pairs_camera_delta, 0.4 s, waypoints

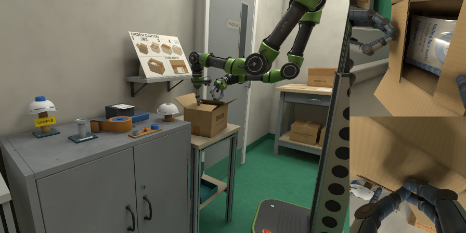R 266 -117 1390, -38 84 -39, 91 41 0, 0, tips 0 -4 144, 12 2 145, -12 3 146. L 177 -140 1327, 35 60 72, -39 79 -46, 126, tips 0 80 142, 12 -83 141, -12 -83 141. Base. Camera 436, -1 -97 -25

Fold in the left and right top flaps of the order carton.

R: position x=+60 y=-54 z=-24 rotation rx=+15.3 ry=-10.0 rz=+19.2 thumb thumb_x=+0 thumb_y=+2 thumb_z=+0 index index_x=+0 index_y=+0 index_z=+1 middle middle_x=+0 middle_y=-1 middle_z=-1 | L: position x=-14 y=-8 z=+9 rotation rx=-13.9 ry=+0.8 rz=+10.2 thumb thumb_x=+0 thumb_y=+7 thumb_z=-4 index index_x=+0 index_y=-2 index_z=-2 middle middle_x=+0 middle_y=-2 middle_z=-2 | base forward=+0 left=+0 turn_left=+0.0
